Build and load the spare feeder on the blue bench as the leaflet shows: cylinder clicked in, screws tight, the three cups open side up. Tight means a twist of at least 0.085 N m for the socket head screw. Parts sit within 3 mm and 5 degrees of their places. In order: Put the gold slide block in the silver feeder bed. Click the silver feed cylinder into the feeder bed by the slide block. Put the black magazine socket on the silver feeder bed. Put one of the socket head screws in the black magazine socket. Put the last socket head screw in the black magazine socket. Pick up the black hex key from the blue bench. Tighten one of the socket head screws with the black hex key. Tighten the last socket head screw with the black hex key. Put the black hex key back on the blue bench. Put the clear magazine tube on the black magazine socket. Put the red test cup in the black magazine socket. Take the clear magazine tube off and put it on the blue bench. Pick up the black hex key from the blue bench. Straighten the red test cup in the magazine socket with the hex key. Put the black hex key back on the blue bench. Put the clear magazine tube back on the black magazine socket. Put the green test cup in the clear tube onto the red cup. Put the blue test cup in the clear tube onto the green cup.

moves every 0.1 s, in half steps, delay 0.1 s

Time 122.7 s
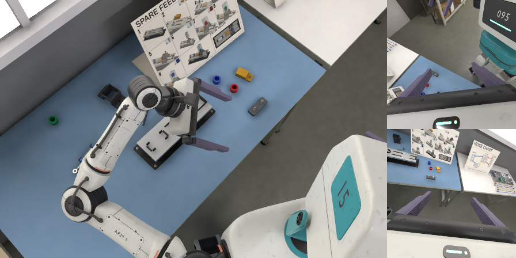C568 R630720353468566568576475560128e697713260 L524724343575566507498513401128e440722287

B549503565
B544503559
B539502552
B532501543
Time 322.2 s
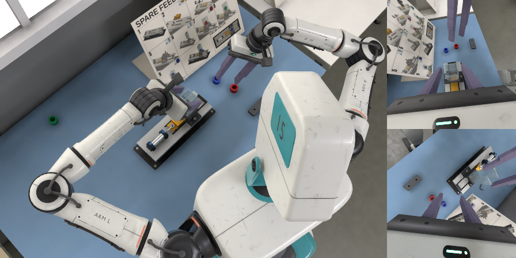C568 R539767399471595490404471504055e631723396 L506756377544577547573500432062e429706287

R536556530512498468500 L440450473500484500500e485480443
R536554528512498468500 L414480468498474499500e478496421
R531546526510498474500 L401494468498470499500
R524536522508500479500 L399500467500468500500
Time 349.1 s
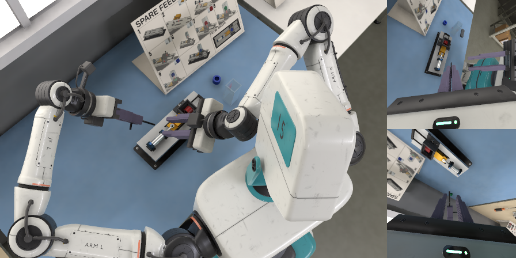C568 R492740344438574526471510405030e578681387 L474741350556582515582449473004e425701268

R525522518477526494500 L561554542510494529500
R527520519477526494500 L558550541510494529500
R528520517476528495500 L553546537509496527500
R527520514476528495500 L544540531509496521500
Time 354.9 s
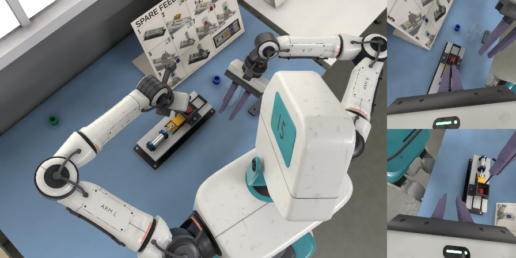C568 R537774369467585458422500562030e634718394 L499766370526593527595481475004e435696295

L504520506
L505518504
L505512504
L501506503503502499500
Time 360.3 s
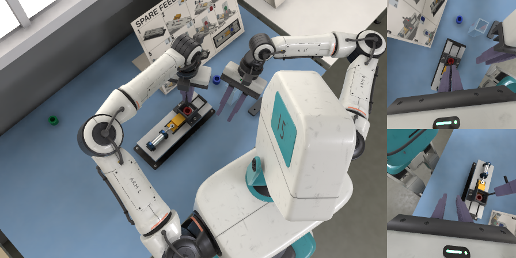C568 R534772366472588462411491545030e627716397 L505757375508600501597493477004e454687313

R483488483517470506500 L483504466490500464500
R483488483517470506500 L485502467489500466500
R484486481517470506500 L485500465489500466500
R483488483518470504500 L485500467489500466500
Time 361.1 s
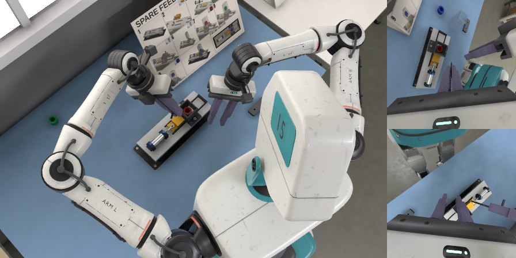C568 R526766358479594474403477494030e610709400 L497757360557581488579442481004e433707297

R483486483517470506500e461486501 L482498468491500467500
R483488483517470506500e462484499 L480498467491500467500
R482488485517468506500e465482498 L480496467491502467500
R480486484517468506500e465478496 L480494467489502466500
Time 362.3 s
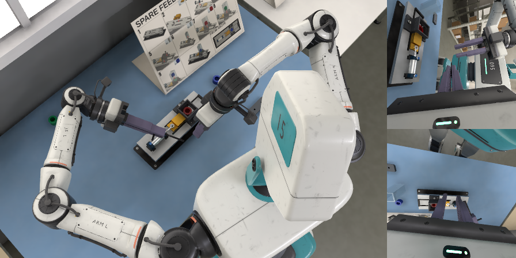C568 R514757347476597497437482424030e587698397 L488755344591534478533406492004e426725284

R480486484517470506500
R478484483517470506500
R479484482517470506500
R478486483517470506500
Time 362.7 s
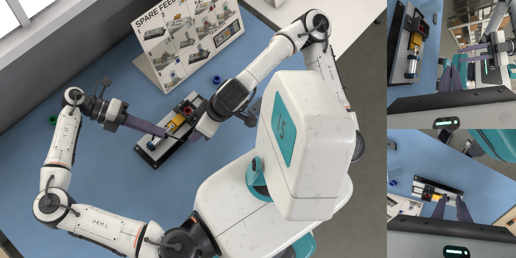C568 R509753343471596504458491410030e580694394 L488755344591534478534406492004e426725284

R471492487515472506500
R460498492513476505500
R455512500508486503500
R452522508502496501500e473508492
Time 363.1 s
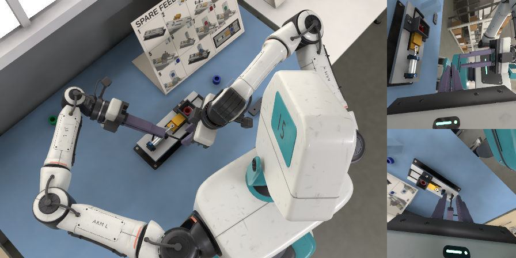C568 R502752341467594508477500403030e574694391 L488755344591534478534406492004e426725284

R460528511
R469528508
R483518505
hold
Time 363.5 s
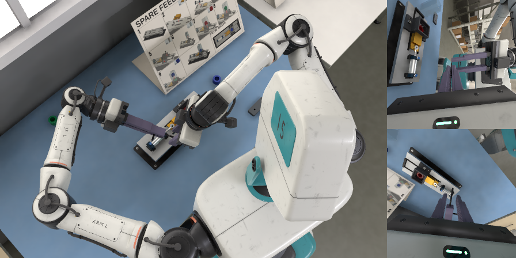C568 R494758342467594508477500403030e569696390 L488755344591534478534406492004e426725284

hold
hold
hold
R500500500500500500470
hold
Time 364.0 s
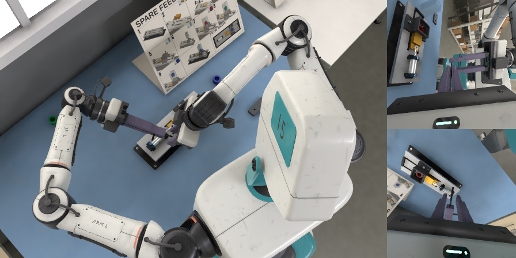C568 R494758343467594508477500403030e570696390 L488755344591534478534406492004e426725284

hold
hold
hold
hold
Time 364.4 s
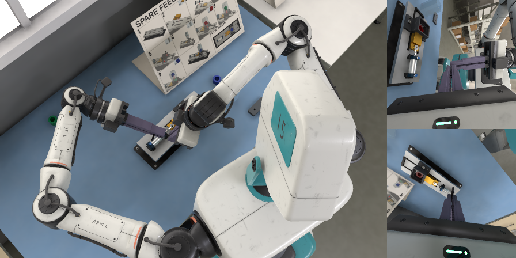C568 R494758343467594508477500403005e570696390 L488755344591534478534406492004e426725284

hold
hold
L500500500500500500526
hold
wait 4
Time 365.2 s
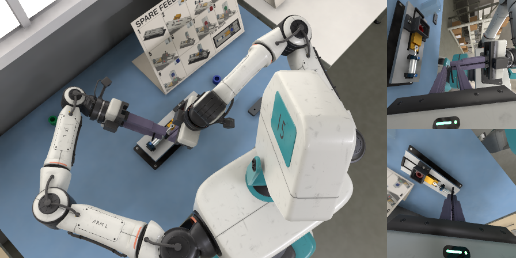C568 R494758343467594508477500403005e570696390 L488755344591534478534406492030e426725284

L490496503
L472490507
R504502501500502500500 L455484500
R510510502498508499500 L444482484
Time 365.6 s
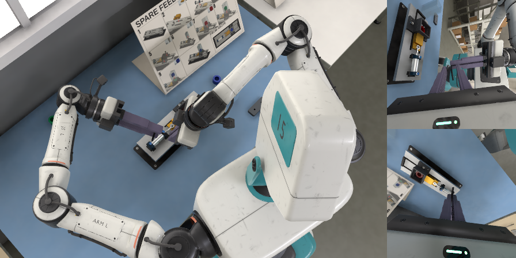C568 R494758343467594508477500403005e570696390 L482753345591534478534406493030e427724284

R505514508496518499500 L447486459
R487514519495528496500 L462494437
R472514524493532495500 L474500431
R469516527493534495500 L480502444
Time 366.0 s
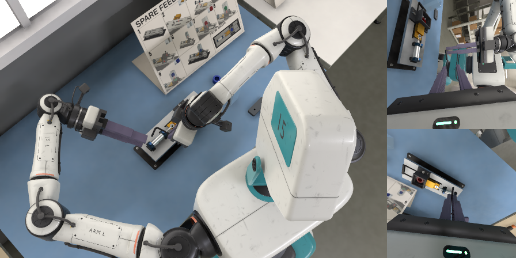C568 R492762346471595510459497409005e568697390 L473751332591535479534406492030e424724273

R468516529492534497500 L489500466e495492468
R469514527492534497500 L497500486
R469514527493536495500
R469514527493536495500
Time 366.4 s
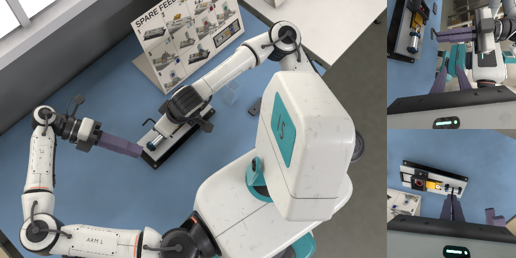C568 R485765352478597511435494424005e562700387 L472751328591535478534406492030e423723269

R469514527492534497500
R469514525494534498500
R469514525494534498500
R469514527492534497500
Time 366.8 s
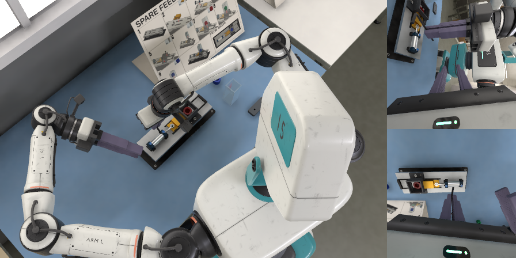C568 R478768358484598511417493444005e556702384 L471751328591534478534406492030e423723269

R471516527492534497500
R475518527493534495500
R478518526495534496500
R481520529494534498500
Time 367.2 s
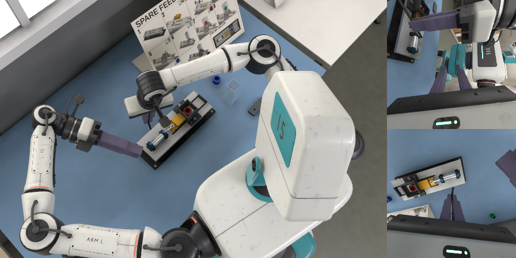C568 R472772364491599509405494469005e550705380 L471751328591534478534406492030e423723269

R484522530492534497500
R489524530492534497500
R493526530495534496500
R497528531495534496500
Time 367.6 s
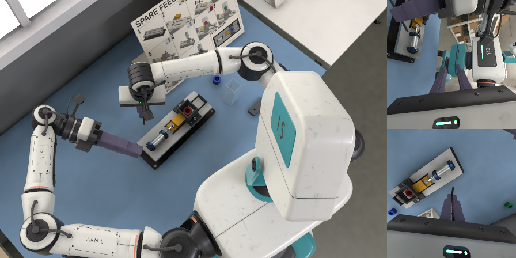C568 R470778371496600505400496495005e547710378 L471751328591534478534406492030e423723269

R499530532492534497500
R499530532492536497500
R498540527495530496500
R498560516497518497500
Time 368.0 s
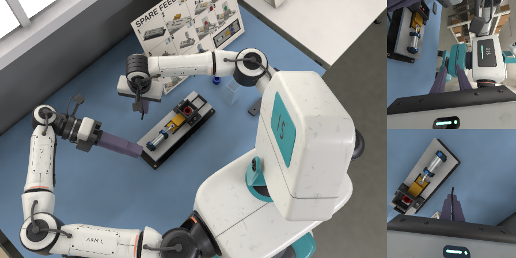C568 R469785377500600500402500521005e545715376 L472751328591535478534406492030e423723269

R499568508498508499500
R499562504
R500548500
R501534498502500501500
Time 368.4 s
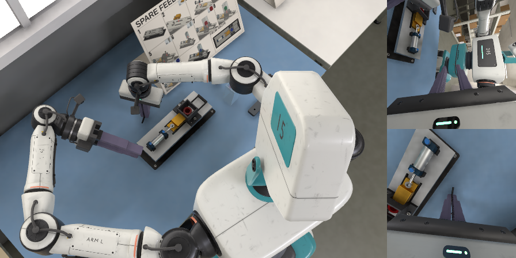C568 R469799378500600499403500525005e544722375 L471751328591534478534406492030e423723269

R500520500
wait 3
R500500500500500500540
R500500500500500500540
R500500500500500500540
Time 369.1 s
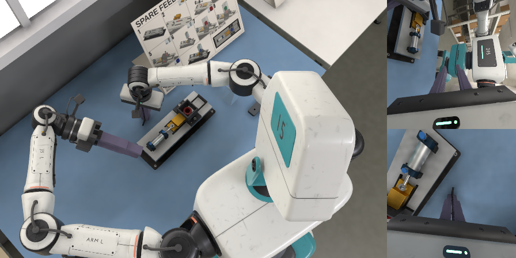C568 R469801378500600500403500525005e544724375 L471751328591534478534406492030e423723269

R500500500500500500540
R500500500500500500540
R500500500500500500524
hold
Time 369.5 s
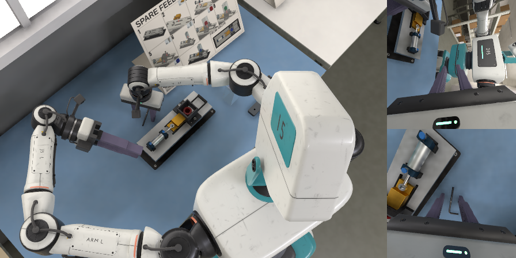C568 R469801378500600500403500525045e544724375 L471751328591534478534406492030e423723269

hold
hold
hold
R500486500
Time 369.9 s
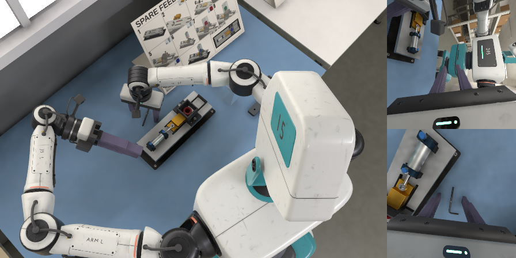C568 R469801378500600500403500525067e544724375 L471751328591534478534406492030e423723269

R500460500
R512438509497504501500
R534428523492508505500
R554428539486512508500
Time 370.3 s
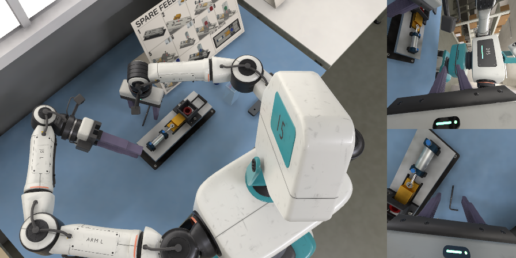C568 R471791380499600499404499527067e549717380 L471751328591534478534406492030e423723269

R564434547482514508500
R570440547479516509500
R574446547479516509500e598480551
R580450543480516508500e602486542
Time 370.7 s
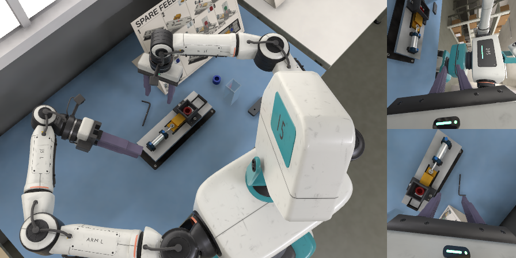C568 R486777390490599486408496538067e570712394 L471751328591534478534406492030e423722269

R587458535480518508500
R595468527479518509500 L500500500
R599476520481518510500
R603484510481516510500
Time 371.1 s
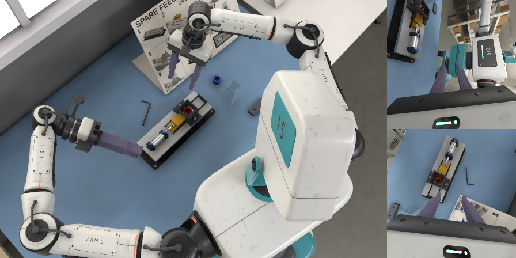C568 R505768397480595475414495551067e596713401 L471751328591534478534406493030e423722269

R604492502480516508500
R604498500480516508500
R603498500480516508500
R596500499482514508500
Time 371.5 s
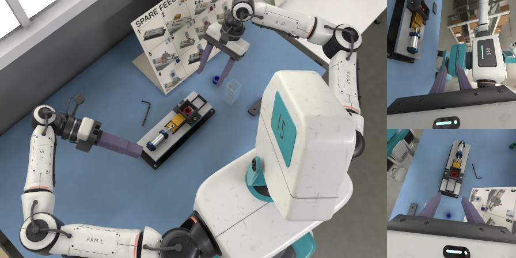C568 R528766398469588465422497562067e623718398 L471751328591534478534406493030e423722269

R584500499485512507500
R558500498488508504500
R528500500
R511500500498500499500
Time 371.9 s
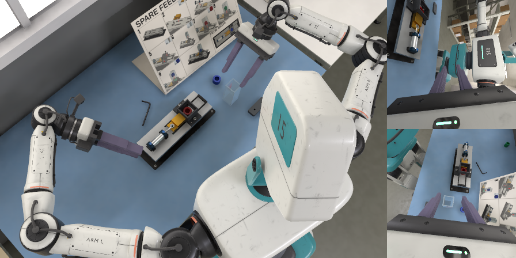C568 R544766398461583460427499569067e637720393 L472751328591534478534406492030e423722269

hold
hold
hold
R497520497e499496502
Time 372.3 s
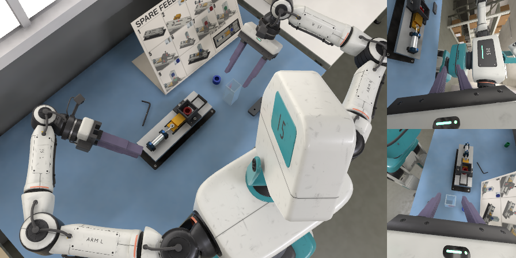C568 R545766398462583459427500568067e638720393 L471751328591534478534406492030e423722269

R494538493
R495544492
R496546492
R497542497
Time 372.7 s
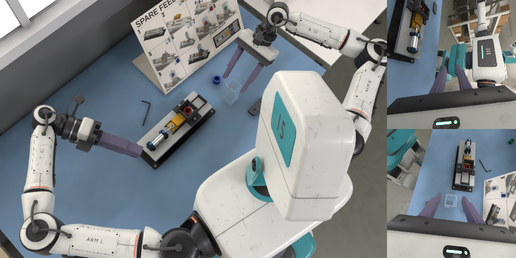C568 R544775397462583459427500568067e638722392 L471751328591534478534406492030e423722269

R498538499
R500538500
R500536500
R502524501
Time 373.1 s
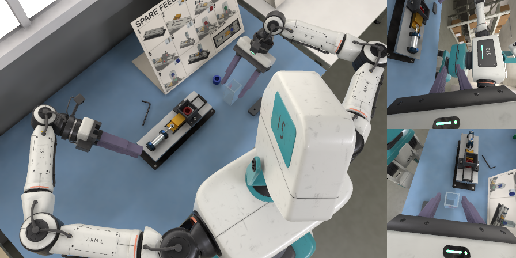C568 R544783396462583459427500568067e638725392 L471751328591534478534406492030e423722269

R500512500
hold
R500502500
hold
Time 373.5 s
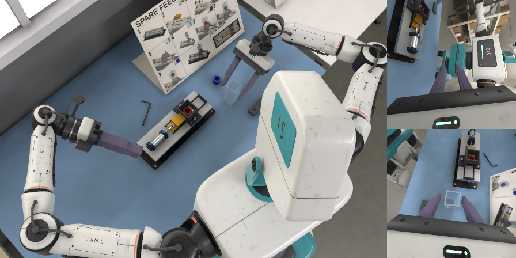C568 R544785396462583459427500568067e638725392 L471751328591534478534406492030e423722269

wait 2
R500500500500500500460
R500500500500500500460
R500500500500500500460
hold
R500500500500500500460
R500500500500500500490
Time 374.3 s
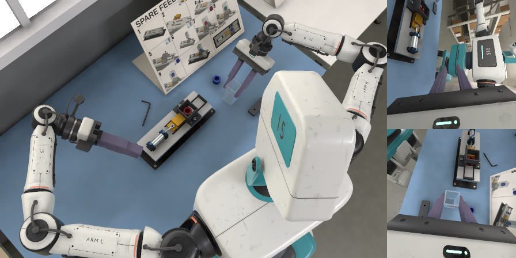C568 R544785396462583459427500568041e638725392 L471751328591534478534406492030e423722269

R500490500500500500490
R500472500500500500490
R502450501
R503430503
